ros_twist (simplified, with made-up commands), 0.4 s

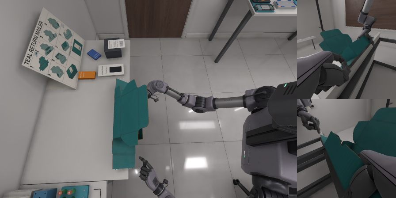R 697 -18 784, 56 59 -59, -6 73 68, 96, tips 16 -8 123, 26 105 124, 5 106 125, -16 107 122, -39 101 104. L 547 263 732, 93 -15 -32, -18 60 -78, 0, tips 33 -78 94, 26 -110 121, 5 -40 64, -11 -37 59, -27 -36 55. Base. Camera 528 241 1667, 9 -39 -91, -95 -30 3

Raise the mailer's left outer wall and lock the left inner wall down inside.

right_twist: {linear: {x: 0.000, y: 0.000, z: 0.000}, angular: {x: 0.00, y: 0.00, z: 0.00}}
right_gripper: {position: 0.084}
right_thumb: {thumb_x: 0.000, thumb_y: 0.000, thumb_z: 0.000}
right_index: {index_x: 0.000, index_y: 0.000, index_z: 0.000}
right_middle: {middle_x: 0.000, middle_y: 0.000, middle_z: 0.000}
right_ring: {ring_x: 0.000, ring_y: 0.000, ring_z: 0.000}
right_little: {little_x: 0.000, little_y: 0.000, little_z: 0.000}
left_twist: {linear: {x: -0.009, y: 0.012, z: -0.041}, angular: {x: -0.14, y: -0.13, z: 0.04}}
left_gripper: {position: 0.000}
left_thumb: {thumb_x: 0.000, thumb_y: 0.000, thumb_z: 0.000}
left_index: {index_x: 0.000, index_y: 0.000, index_z: 0.000}
left_middle: {middle_x: 0.000, middle_y: 0.000, middle_z: 0.000}
left_ring: {ring_x: 0.000, ring_y: 0.000, ring_z: 0.000}
left_little: {little_x: 0.000, little_y: 0.000, little_z: 0.000}
cmd_vel: {linear: {x: 0.000, y: 0.000}, angular: {z: 0.000}}
